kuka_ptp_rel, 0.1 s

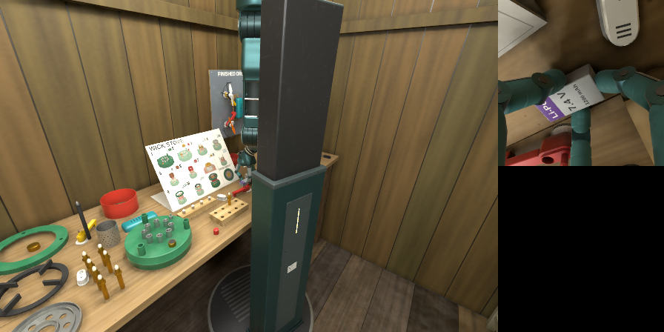R joints 44 -8 85 41 -78 84, 301 -118 802, 0 0 -100, -73 -68 0, 30, tips 0 -24 152, 19 11 151, -20 12 152. Torso joints 835. Base. Camera -583 489 1352, 75 -53 -40, -57 -82 1

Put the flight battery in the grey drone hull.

PTP_REL {A1 0.12, A2 -0.38, A3 2.43, A4 -0.25, A5 -1.63, A6 1.27}
GRIP(15.2)
